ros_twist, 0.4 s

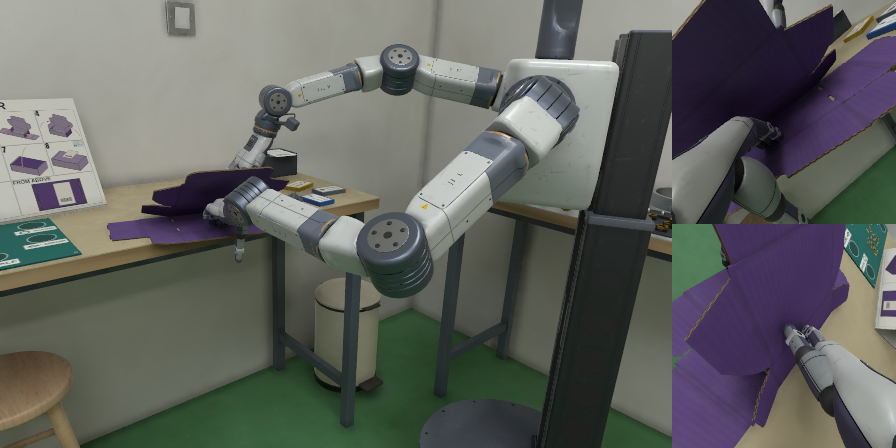R 679 19 875, -9 -36 -93, 57 75 -34, 31, tips 55 104 75, 26 148 91, 5 153 102, -17 145 97, -40 123 85. L 655 211 808, 33 -28 -90, -67 61 -43, 96, tips 15 12 123, 20 -104 124, 3 -107 125, -13 -107 122, -28 -104 102. Camera 88 1115 1186, 32 -90 -31, -94 -34 3

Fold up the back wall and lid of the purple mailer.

right_twist: {linear: {x: -0.002, y: 0.003, z: -0.038}, angular: {x: 0.00, y: 0.00, z: 0.00}}
right_gripper: {position: 0.017}
right_thumb: {thumb_x: 0.006, thumb_y: -0.001, thumb_z: 0.002}
right_index: {index_x: 0.002, index_y: -0.005, index_z: 0.007}
right_middle: {middle_x: 0.000, middle_y: 0.000, middle_z: 0.000}
right_ring: {ring_x: 0.000, ring_y: 0.000, ring_z: 0.000}
right_little: {little_x: 0.000, little_y: 0.000, little_z: 0.000}
left_twist: {linear: {x: 0.000, y: 0.000, z: 0.000}, angular: {x: 0.00, y: 0.00, z: 0.00}}
left_gripper: {position: 0.088}
left_thumb: {thumb_x: 0.000, thumb_y: 0.000, thumb_z: 0.000}
left_index: {index_x: 0.000, index_y: 0.000, index_z: 0.000}
left_middle: {middle_x: 0.003, middle_y: 0.004, middle_z: -0.003}
left_ring: {ring_x: 0.000, ring_y: 0.000, ring_z: 0.000}
left_little: {little_x: 0.000, little_y: 0.000, little_z: 0.000}
